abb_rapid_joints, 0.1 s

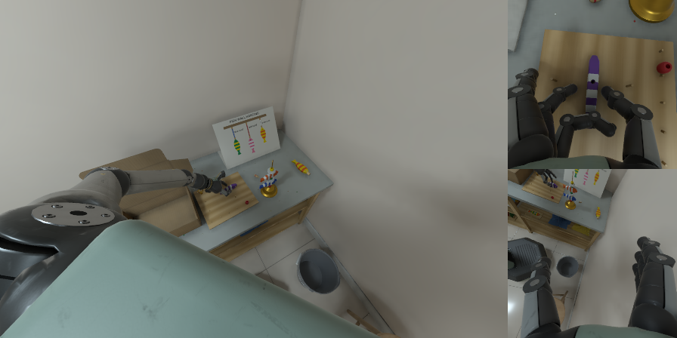R joints 64 116 -62 114 -46 44 126, 414 -466 549, 50 57 -65, 87 -35 35, 126, tips 0 -75 145, 23 74 147, 0 74 147, -23 74 147. L joints 33 54 -78 66 -13 7 146, 547 376 36, 49 -34 -80, -58 -82 0, 36, tips 0 23 145, 23 -84 142, 0 -31 147, -23 22 97. Torso joints 926. Base. Head 23 52. Camera 123 29 886, 57 24 -78, 39 -92 0
T_ROB_R: MoveAbsJ [64.2,116.3,-61.9,113.9,-45.7,44.0,126.1], vmax, fine, tool0;
T_ROB_R: g_MoveTo 126.1;
T_ROB_R: Set_thumb [0.0,-75.3,145.1];
T_ROB_R: Set_index [23.0,73.6,146.7];
T_ROB_R: Set_middle [0.0,73.6,146.7];
T_ROB_R: Set_ring [-23.0,73.6,146.7];
T_ROB_L: MoveAbsJ [33.1,54.2,-78.1,66.4,-13.2,7.2,146.0], vmax, fine, tool0;
T_ROB_L: g_MoveTo 36.2;
T_ROB_L: Set_thumb [0.0,22.8,144.5];
T_ROB_L: Set_index [23.0,-83.9,142.0];
T_ROB_L: Set_middle [0.0,-31.1,147.0];
T_ROB_L: Set_ring [-23.0,21.6,97.4];
Set_torso [926.1];
Set_base [0.0,0.0,0.0];
Set_head [22.8,51.6];

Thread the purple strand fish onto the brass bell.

T_ROB_L: MoveAbsJ [33.1,54.2,-78.1,66.5,-13.2,7.1,146.0], vmax, fine, tool0;
T_ROB_L: g_MoveTo 31.6;
T_ROB_L: Set_thumb [0.0,18.8,146.5];
T_ROB_L: Set_index [23.0,-84.2,141.9];
T_ROB_L: Set_middle [0.0,-28.1,148.0];
T_ROB_L: Set_ring [-23.0,21.7,97.2];
Set_base [0.1,-0.1,0.0];
